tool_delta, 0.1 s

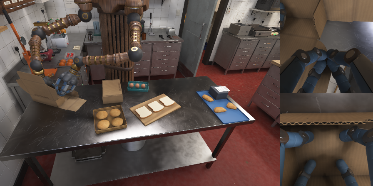R -763 821 1048, 0 100 0, 45 0 -89, 73, tips 0 -47 179, 48 0 179, -1 45 179, -47 0 179. L -569 700 921, -51 77 -40, 75 62 23, 9, tips 0 13 180, 11 0 179, -2 -16 179, -14 1 179. Base. Camera 1723, 2 59 81, 100 -4 0

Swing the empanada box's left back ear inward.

R501498520500500500498t500503500i504499502m501501501r497498502 L515514483489507495491t500498497i497502497m501504498r505501497 B500500500
